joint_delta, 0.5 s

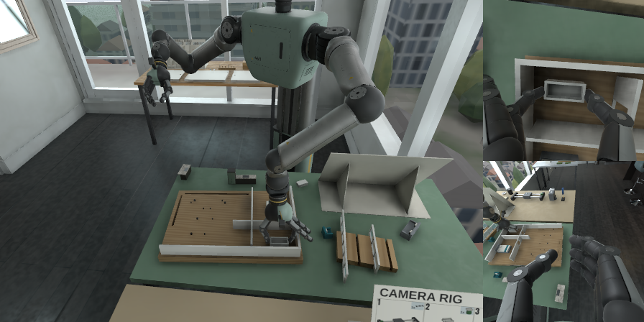R joints 8 54 17 129 -73 -4 168, 521 -249 418, 61 60 -53, 70 -71 0, 19, tips 0 -19 145, 23 18 147, 0 18 147, -23 17 147. L joints 80 46 -119 93 -56 -25 -95, 515 356 62, 17 22 -96, 64 -77 -7, 58, tips 0 40 145, 23 -103 128, 0 -35 146, -23 -104 128. Torso joints 930. Base. Camera 1057 698 868, -59 -55 -59, -67 74 -3

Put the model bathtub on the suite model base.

R501500499500500500500500t500500500i500500500m500500500r500500500 L489495498489512499494485t500482497i500498498m500525493r500500500 B500500500
